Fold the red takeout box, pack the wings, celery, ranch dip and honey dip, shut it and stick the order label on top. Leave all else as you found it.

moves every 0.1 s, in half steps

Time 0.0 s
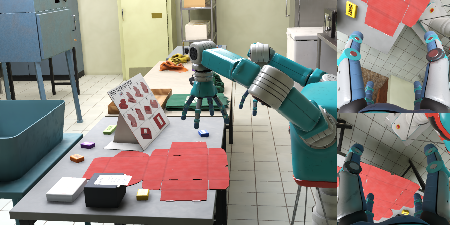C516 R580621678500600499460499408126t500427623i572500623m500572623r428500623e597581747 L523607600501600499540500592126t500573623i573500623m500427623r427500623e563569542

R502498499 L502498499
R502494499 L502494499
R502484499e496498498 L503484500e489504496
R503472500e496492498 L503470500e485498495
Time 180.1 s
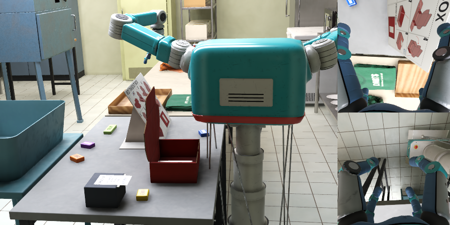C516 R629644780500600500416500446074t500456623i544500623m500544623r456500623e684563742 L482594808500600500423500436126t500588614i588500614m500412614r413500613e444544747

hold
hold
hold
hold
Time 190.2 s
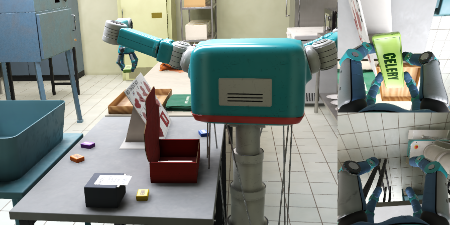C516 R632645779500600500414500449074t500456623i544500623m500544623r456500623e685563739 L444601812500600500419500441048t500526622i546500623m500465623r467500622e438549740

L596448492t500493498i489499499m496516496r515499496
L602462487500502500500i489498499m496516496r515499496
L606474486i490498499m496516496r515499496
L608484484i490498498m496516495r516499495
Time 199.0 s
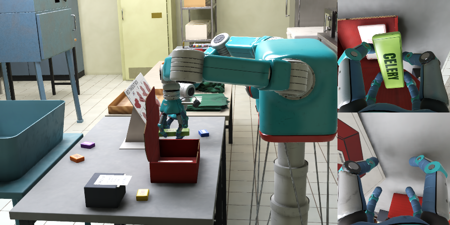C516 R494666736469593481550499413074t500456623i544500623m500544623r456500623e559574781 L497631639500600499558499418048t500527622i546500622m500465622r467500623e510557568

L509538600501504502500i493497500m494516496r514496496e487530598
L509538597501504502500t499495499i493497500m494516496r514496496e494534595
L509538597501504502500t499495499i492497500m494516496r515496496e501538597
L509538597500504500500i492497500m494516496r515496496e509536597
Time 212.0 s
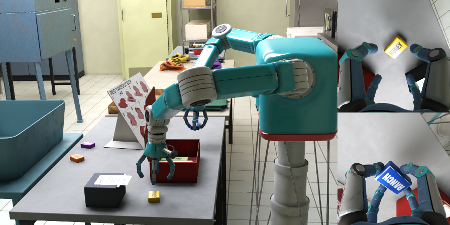C516 R520654732495600501483500401051t500469623i524500623m500533623r476500623e558564780 L481657604492600502493501400078t500546623i545500623m500455623r455500623e515568547

R468484401498528504500
R469484403500530506500
R469484403498530507500e439506431
R469486403497530505500e443506427
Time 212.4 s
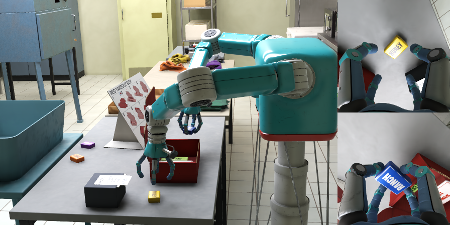C516 R512651707491600501459497409051t500469623i524500623m500533623r476500623e544567766 L481657604492600502493501400078t500546623i545500623m500455623r455500623e515568547

R469486403497530505500e448510424 L502502499
R468486401497528505500e451510418 L499538490506496498500
R468486401497528505500 L497574484510494494500
R470488400497528505500 L498580488509496495500
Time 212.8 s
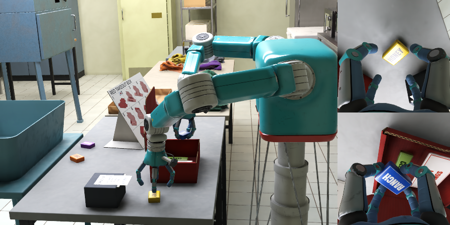C516 R505648685488599501440493420051t500469623i524500623m500533623r476500623e533569748 L480666602494600505496505400078t500546623i545500623m500455623r455500623e515574546

R468490404497528505500 L499558498
R467494409495528504500 L501530502
R465504416495524504500 L501508502500500500500
R463528447498516504500
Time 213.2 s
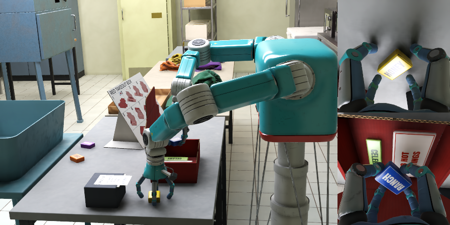C516 R497648665485599501425490434051t500469623i524500623m500533623r476500623e527573729 L480674602495600507497507400078t500546623i545500623m500455623r455500623e515580548

R464552483e497534463
R477560501
R491556502
R497544500
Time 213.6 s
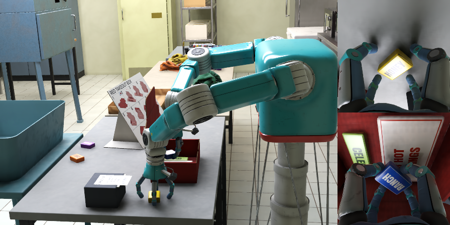C516 R491661663485599502424489436051t500469623i524500623m500533623r476500623e527581723 L480674602495600507496507400078t500546623i545500623m500455623r455500623e515580548

R496530501
R498512501
R501502502
L502498499
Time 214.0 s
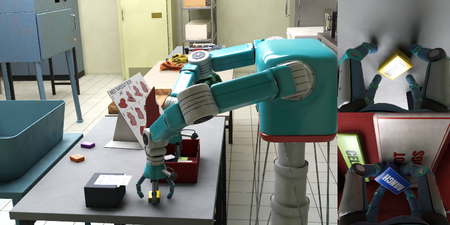C516 R490664663484599502424489436051t500469623i523500623m500533623r475500623e528584722 L480674602495600507496507400078t500546623i545500623m500455623r455500623e515580548

hold
Rt500508498i488499496m499487497r513499495 Lt500496500i496500500m500504500r504500500
Rt500503499i496500498m500496499r505500498 Lt500495500i495500500m500505500r505500500
Rt500499500i501500500m500501500r499500500 Lt500495500i495500500m500505500r505500500
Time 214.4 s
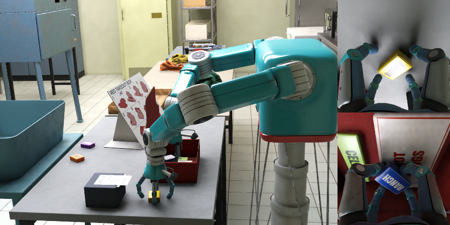C516 R490665663485599502424489436051t500469623i524500623m500533623r475500623e528584722 L480674602495600507496507400072t500543623i543500623m500457623r457500623e515580548

Rt500498500i502500500m500502500r498500500 Lt500495500i495500500m500505500r505500500
Rt500496500i503500500m500503500r497500500 Lt500495500i495500500m500505500r505500500
Rt500495500i504500500m500504500r496500500 Lt500495500i495500500m500505500r505500500
Rt500488501i516500500m500509500r486500500 Lt500495500i495500500m500505500r505500500
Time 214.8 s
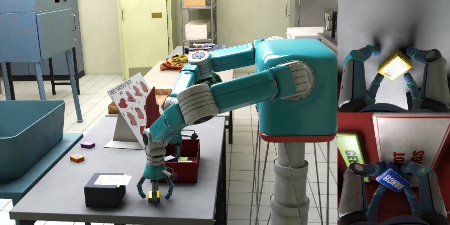C516 R490665663484599502424489436056t500467622i527500623m500537623r472500623e528584722 L480674602495600507496507400061t500537623i538500623m500463623r462500623e515580548

Rt500486501i519500500m500506500 Lt500495500i495500500m500505500r505500500
Rt500486501i519500500m500502500 Lt500495500i495500500m500505500r505500500
Rt500491501i515500500 Lt500495500i495500500m500505500r505500500
Rt500503500i513500500 Lt500501500i495500500m500499500r505500500
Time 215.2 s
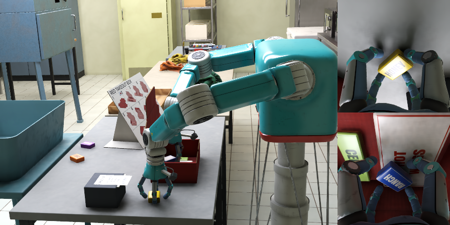C516 R490665663484599502424489436075t500454623i539500622m500542623r460500624e528584722 L480674602495600507496507400054t500533623i533500623m500466623r467500623e515580548

Rt500506500i512500501 Lt500501500i495500500r505500500
Rt500506500i510500501 Li495500500r505500500
Li495500500m500501500r505500500
R504502499i507500502 Li495500500r505500500
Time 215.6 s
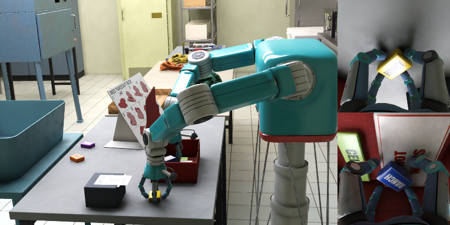C516 R490664663484599501424489436069t500458623i543500622m500541623r459500623e528584722 L480674602495600507496507400056t500534623i527500623m500465623r472500623e515580548

Li495500500r505500500
Ri506500502 Lt500499499i498500499r502500499
Lt500494498i492500497m500508498r508500497
Ri506500502 Lt500489497i486500494m500515496r514500494
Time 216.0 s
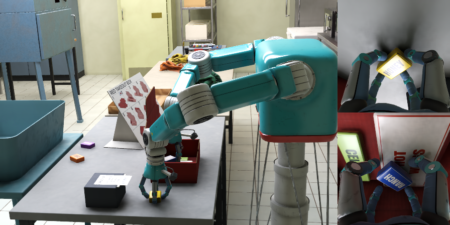C516 R490664663484599501424489436069t500459623i543500623m500541623r459500623e528584722 L480674602495600507496507400054t500533623i525500623m500466623r474500623e515580548

Lt500487496i483500492m500518494r518500492
Ri505500502 Lt500488497r517500493
hold
Li484500493m500516495
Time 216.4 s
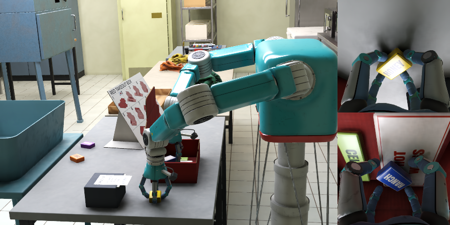C516 R490664663485599501424489436069t500459623i542500623m500541623r459500623e528584722 L480674602495600507496507400051t500532623i524500623m500467623r475500623e515580548

Ri505500501 L500498500
L500500500
hold
Ri504500501
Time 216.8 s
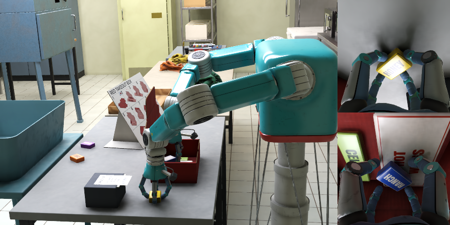C516 R490664663485599501424489436069t500459623i542500623m500541623r459500623e528584722 L480674602495600507496507400051t500532623i524500623m500467623r475500623e515580548

hold
hold
hold
R510466499t500509500i493500500m500491500r509500500 L503468497
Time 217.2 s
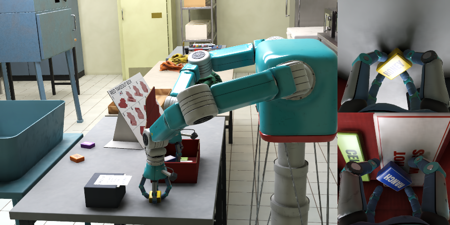C516 R490664663485599501424489436069t500459623i542500623m500541623r459500623e528584722 L480674602495600507496507400051t500532623i524500623m500467623r475500623e515580548

R518428500t500512500i488500500m500488500r512500500 L507436499500502500500e504458486
R521406509501492502500t500512500m500488500r512500500 L519418510500508500500e504444489
R524408522500482500500t500506500m500494500r506500500 L535418528497518500500
R523420546502460499500t500504500i494500500m500495500r505500500 L547434555496530501500
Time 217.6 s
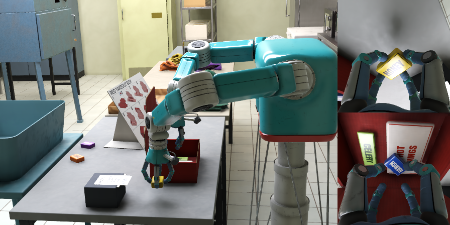C516 R494647665484599500428489431045t500472623i531500624m500530624r470500624e527573729 L484659605495600506489506401051t500532623i524500623m500467623r475500623e515570545

R520432570502438499500t500504499i494500499m500495499r505500499e520448585 L552452576494540500500e492486515
R519438581500430500500t500507498i490500497m500489497r511500497e513470549 L552462589494546500500e475482560
R518438582501428502500t500499500i498500500m500499500r501500500e538460594 L548466593494548500500e472476579
R516438584498426504500t500498501e546462594 L542470596496548498500e476486586
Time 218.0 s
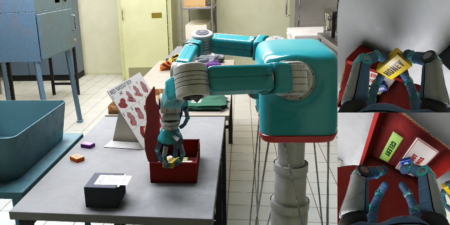C516 R498633681485599494470490405033t500477622i524500622m500523622r478500622e533563748 L495650623497600504457502410051t500532623i524500623m500467623r475500623e511565557

R512436582500426506500i503500501 L540476600495548497500
R509438579501428504500 L539484601496548498500
R506438581501428507500 L534494595496544498500
R506440581499426508500r499500500 L522522568497532500500
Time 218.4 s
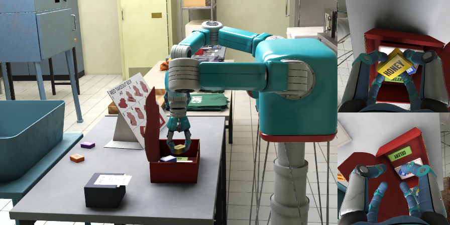C516 R500621697486598487518490402039t500474623i526500623m500526623r474500623e546557767 L502647642499600501431500428051t500532623i524500623m500467623r475500623e507566578

R501444578499430508500 L509552542500518500500
R464462560493446504500 L502566514500508500500
R426482540485464495500e490518495 L500564503e501538517
R406500525481480490500e464528470 L497550500
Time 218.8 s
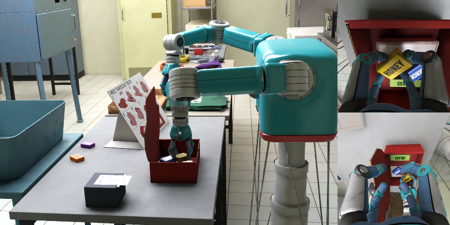C516 R493611712492596475561485422039t500474623i527500623m500526623r473500623e551558773 L504661650500600500422500437051t500532623i524500623m500467623r475500623e507575585

R408506515481490490500e452532456 L500534500
R443504507488496492500e466524466 L502514499
R483498501496500498500
R500496500
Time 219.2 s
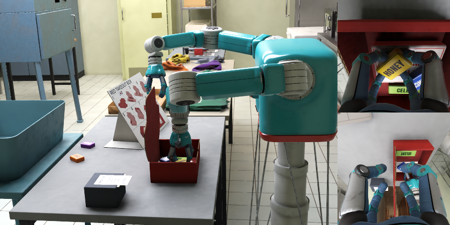C516 R480612714499594465563474427039t500474623i527500623m500526623r473500623e545562767 L503665650500600500422500437051t500532623i524500623m500468623r475500623e507577586

hold
L502500499t500491497i488500496m500512497r512500496
Lt500497499i496500499m500504499r504500499
Lt500501500i501500500m500499500r499500500
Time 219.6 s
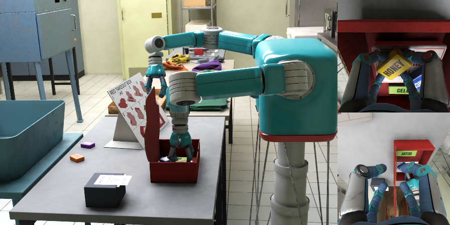C516 R480613714498594466563474427039t500474623i527500623m500526623r473500623e545562767 L503665650500600500422500437052t500532623i524500623m500467623r475500623e507577586

Lt500502500i502500500m500498500r498500500
Lt500503500i503500499m500497500r497500500
Lt500504500i504500499m500496500r496500500
Lt500507500i513500500m500493500r488500500
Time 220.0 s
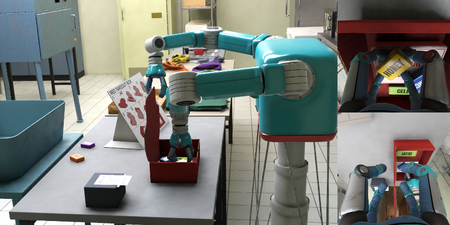C516 R480613714498594466563475427039t500474623i527500623m500526623r473500623e545562767 L503666650500600500422500437057t500535623i527500623m500465623r473500623e507578586

Lt500504500m500496500
Lr491500500
hold
Li502500500
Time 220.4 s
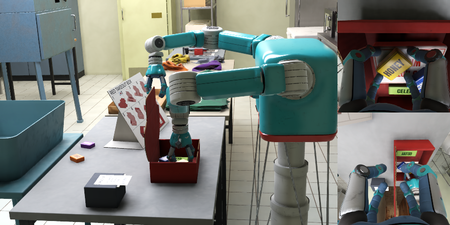C516 R480613714498594466563475427039t500474623i527500623m500526623r473500623e545562767 L503666650500600500422500437066t500540623i538500623m500460623r462500623e507578586

hold
hold
L503458500t500492500i492500500m500508500r508500500
L504420499t500488500i488500500m500511500r512500500
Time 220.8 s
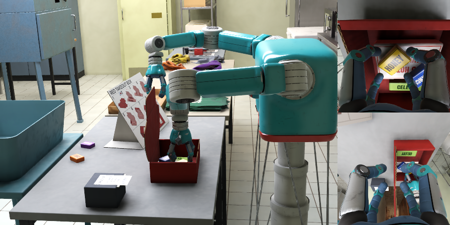C516 R480613714498594466563474427039t500474623i527500623m500526623r473500623e545562767 L504660650500600500422500437059t500536623i536500623m500463623r464500623e507576586

L502406490t500489500m500512500
L500410479503500500500t500496499i493500499m500506499r507500499
L490416461507500502500t500486495i479500492m500521493r521500492e505446438
L482422445511500504500t500498500i497500500m500502500r502500500e512446419
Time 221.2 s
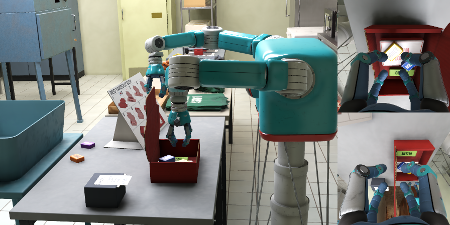C516 R480612714498594466563474427039t500474623i527500623m500526623r473500623e545562767 L503643645499600503422501437038t500526622i524500621m500475621r476500621e508563576

L480424436514500504500t500490497i487500496m500513496r512500496
L481424435512500505500t500505503i509500504m500493504r492500504
L480422436512500505500m500494503
L480426436511500504500t500506502i509500503m500492503
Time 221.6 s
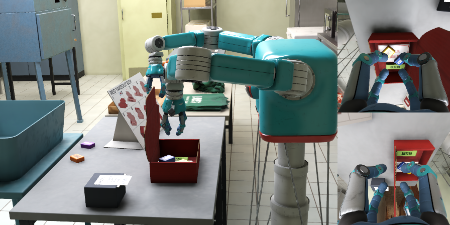C516 R480612714498594466563474427039t500474623i527500623m500526623r473500623e545562767 L497625630495599514422505437036t500525623i524500623m500476623r476500623e513554556

L480424436511500504500
L473428441513500502500r498500500
L446454462515500495500e522496461
L416482485518502487500e494518500
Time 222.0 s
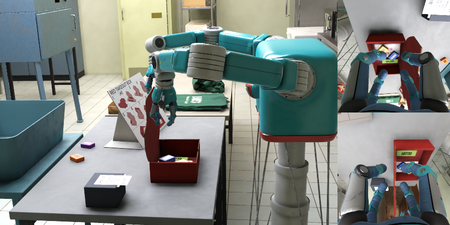C516 R480612714498594466563475427039t500474623i527500623m500526623r473500623e545562767 L487612620496597525422512438039t500526623i526500623m500473623r474500623e521550542

L402500502518504484500
L409508507515504484500
L446504504509502489500
hold
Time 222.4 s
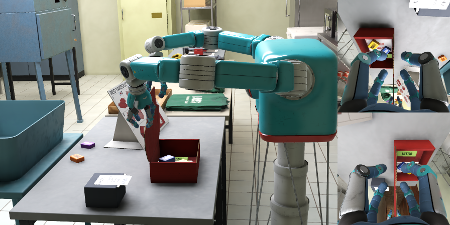C516 R480613714498594466563474427039t500474623i527500623m500526623r473500623e545562767 L472614621507594534423526442040t500526623i526500623m500473623r473500623e516558548

hold
L502496499
hold
R502502499t500505500i496500500m500495500r505500500 L501502502t500496500i496500500m500505500r504500500
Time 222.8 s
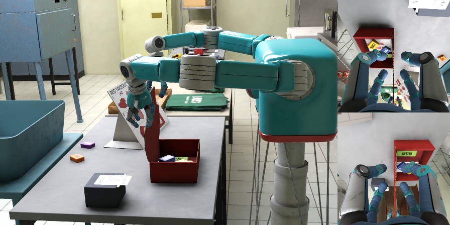C516 R480613714498594466563475427039t500474623i527500623m500526623r473500623e545562767 L471614621506594534423526441039t500526623i526500623m500474623r473500623e516558548

R503518495t500506500i495500500 L504518505i495500500r505500500
R504536489t500506500m500494500r505500500 L506536510t500496500i495500500m500505500r505500500
R502544487500498500500t500502499i499500499m500498499r502500499 L506544513501502502500t500499500i499500500m500502500r501500500
R502544487t500505498i494500498m500493498r507500498 L505544515t500493498i490500496m500511496r510500496e494518508
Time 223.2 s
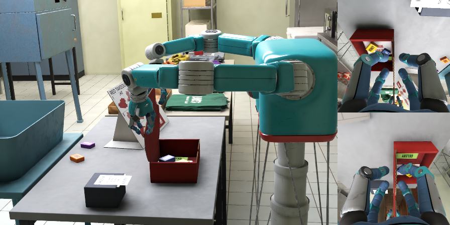C516 R480620712498594466564475427028t500480623i522500623m500521623r478500623e544566766 L472621623506594534423526442031t500522623i522500623m500478623r478500623e515562549

R502544487501498502500t500501500i497500500m500499500r502500500 L506544513t500498500i498500500m500502500r502500500e492516512
R502540487i498500501 L505540512t500495498i491500497m500509497r509500497
R502524493 L504524505t500501501i502500501m500497501r498500501
R502506499t500499500 L503506500i502500501m500497501r498500501
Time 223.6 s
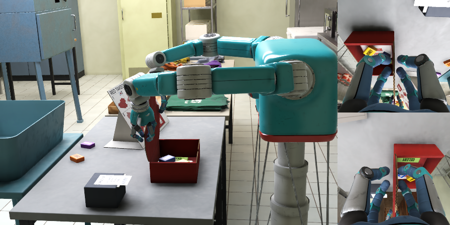C516 R480628710498594466565475428025t500481623i520500623m500520623r480500623e543570765 L473630625506594534422526442020t500518622i516500621m500485621r484500621e513565551

Li504500502
L503496500
hold
hold
Rt500505500i495500500m500495500r505500500 Lt500495500i495500500m500504500r504500500
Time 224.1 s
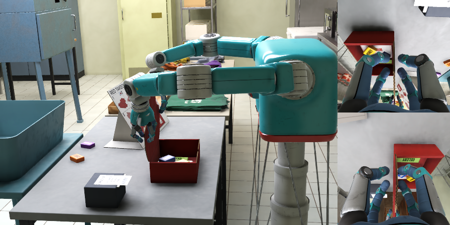C516 R480628710498594466565475428026t500480623i520500623m500520623r480500623e543570765 L473630625506594534422526442026t500519623i519500623m500481623r481500623e513565551

hold
Rt500505500i495500500m500495500r505500500 Lt500495500i495500500m500505500r504500500
Rt500505500i494500500m500495500r505500500 Lt500495500i494500500m500505500r504500500
Rt500505500i494500500m500495500r505500500 Lt500495500i494500500m500505500r504500500
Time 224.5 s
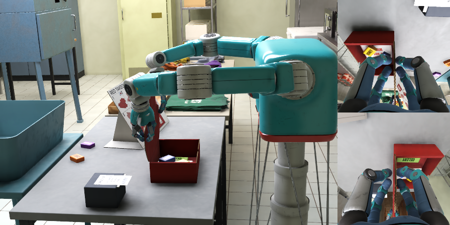C516 R480628710498594466565475428014t500487623i514500624m500514624r486500623e543570765 L473629625506594534422526442014t500513623i513500624m500486623r485500623e513565551

Rt500505500i494500500m500494500r506500500 Lt500495500i494500500m500505500r504500500
Rt500505500i493500499m500494500r506500500 Lt500495500i494500499m500505500r505500500
Rt500505500i493500499m500494499r506500499 Lt500500499i494500499m500505500r505500500
Rt500500499i499500499m500499499r506500500 Lt500501499i499500499m500505500r505500500
Rt500505497i491500495m500491495r508500496 Lr500500499
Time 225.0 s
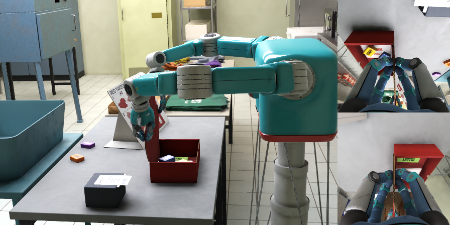C516 R480628710498594466565475428006t500491624i510500625m500511624r491500624e543570765 L473629625506594534422526442007t500511623i509500624m500491624r489500624e513565551

Rt500513491i479500486m500479487r519500487 Lt500490495i486500492m500511493r512500493
Rt500520487i469500477m500470478r528500477 Lt500482490i475500483m500523483r523500484
Rt500521485i469500475m500469476r529500475 Lt500477485i469500475m500529474r531500476
Rt500518488i473500480m500473480r526500480 Lt500479486i470500476m500528476r529500477
Rt500514491i478500485m500478485r521500485 Lt500480487r528500478
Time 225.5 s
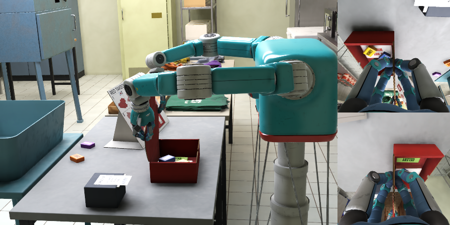C516 R480629710498594466565475428002t500493622i508500623m500508623r493500623e543570765 L473630625506594534422526442001t500507622i507500623m500493622r492500622e513565551

Lm500527478
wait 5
L502494499
hold
hold
R514496498503524500500 L514494498498476501500
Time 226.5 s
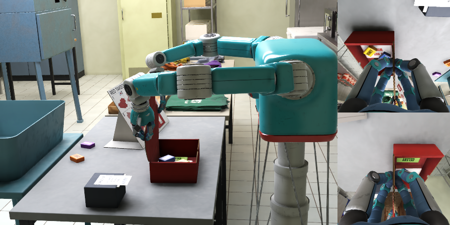C516 R480628710497594467563475426002t500493622i508500623m500508623r493500623e543570765 L473630625505594534424525440001t500507622i507500623m500493622r492500622e513565551

R525496495504546499500 L526496499496454501500
R530496492504554499500e521470522 L531494502496446501500
R528496489504556499500r522500484e515470514 L531496505494444500500t500480485i471499476r528499478e507466496
R525496486506556498500t500516490i476500483m500476483r524500482e507478505 L528496508496444498500i471499476r527499478
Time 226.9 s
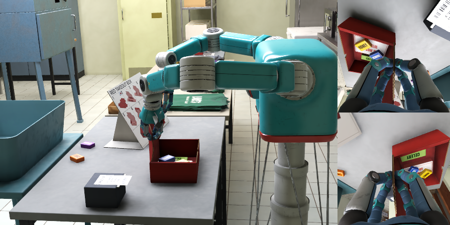C516 R485628709486595473528478406002t500493622i508500623m500508623r493500623e546565769 L479629626491595529454522414001t500508622i507500622m500493622r492500622e515559548

R525496484505556496500t500518488i473499480m500473480r527500479e502478499 L526496512496444498500i471499476r527499478
R524498482503556497500t500520486i471499477m500471477r529499476 L526496515495442497500i471498476r527498478
R522496479503556497500 L526496518495442497500i471498476r527498478
R517496477505556496500 L524496519497444497500i471498476m500527479r527498479
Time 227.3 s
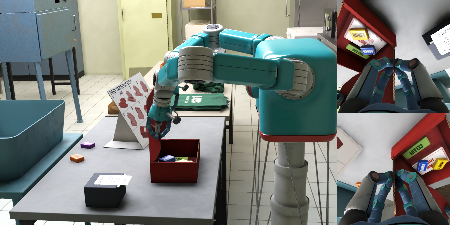C516 R490628705479596484486480403002t500493622i507500623m500508623r493500623e546561768 L484629629482596520494519402001t500508622i507500622m500493622r492500622e515554552

R516496476505556496500i471499477r529499475 L523496520497444497500i471498476r527498479
R514498473503556495500 L519498523496444495500i471498476r527498479
R511498472503556495500e477490467 L516498525496444495500i471498476r527498479
R508498472503556495500e475490461 L515498527498444494500i471498476r527498479
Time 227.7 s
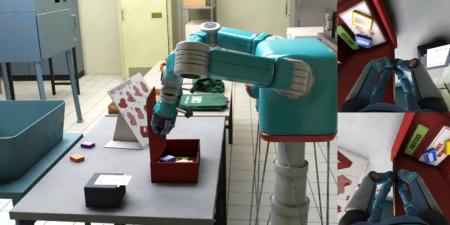C516 R492628701477597494452483414002t500493622i507500623m500508623r493500623e542558763 L486629632478597511530517406001t500508622i507500622m500493622r492500622e512552560

R507498471500556494500e475490458 L511498528498442494500i471498476r527498479
R504498471500554494500 L509498529499444493500t500479485i471498476r527498479
R502500472502550496500 L509500526500448494500i471498476m500526479r527498479e493496548
R512504480501532504500 L517504517503468503500i470498476r527498479
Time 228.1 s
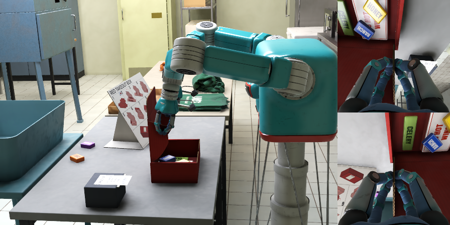C516 R492628695479598503421485440001t500493622i508500623m500508623r493500623e537557754 L488629638479598501567515427001t500507622i507500623m500493622r492500622e511551571

R523510491500512513500 L528510505502490512500i470498476r527497479
R530514495499500517500 L533514501503500516500i470497476r527497479
R529516497499498517500 L531516500503500516500i470497475r527497479
R529518497500500516500 L530518498503500516500i470497475r527497479
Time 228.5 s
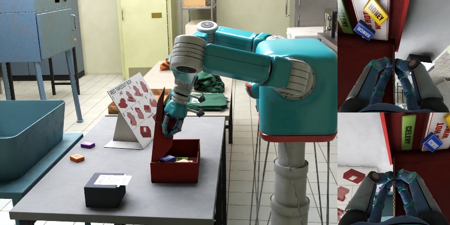C516 R498631694465594505421474445001t500493622i508500623m500508623r493500623e538557756 L493632638465594502568526431001t500507622i507500623m500493622r492500622e511550572

R529520497500500516500 L530520498503502516500i470497475m500526480r527497479
R527522498500498516500 L527522498503502516500i470497475r527497479
R527522498500498516500 L527522498501502517500i470497475r527497479
R526524496500498516500 L526524499501502517500i470497475r527497480
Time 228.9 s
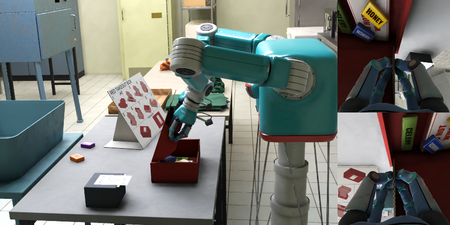C516 R502635694454589505425464444001t500493622i508500623m500508623r493500623e538560757 L498636637454589504563536431001t500507622i507500623m500493622r492500622e510552574

R524526498501498517500i471499477m500472479r529499475 L524526498503500516500i470497475r527497480
R523526496501500517500 L523526499503500516500i470497475r527497480
R521528497500500516500i471499477r529499475 L523528499502502514500i470497475r527497480
R520528499500496516500i471499477r529499475 L520528499500504516500i470497475r527497480
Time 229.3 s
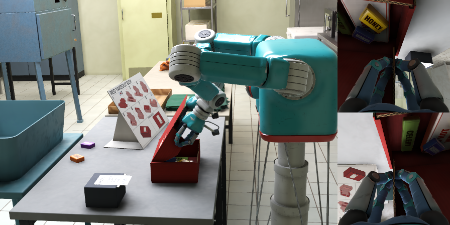C516 R506640693442581506431454444001t500493622i508500623m500508623r493500622e537566756 L502641637442581506557546432001t500507622i507500623m500493622r492500622e508557579

R520530502503494516500i471499477r530499475 L520530496499506517500i470497475r527496480
R518530503507492515500i471499477r530499475e492532488 L517530496496508517500i470497475r527496480e495534528
R517532504509490513500t500520485i471499477r529499475e493532485 L516532494493510516500i470497475r527496480e497532537
R515532505510490515500i471498477r529499475e494536487 L515532493493510516500i470497475r527496480
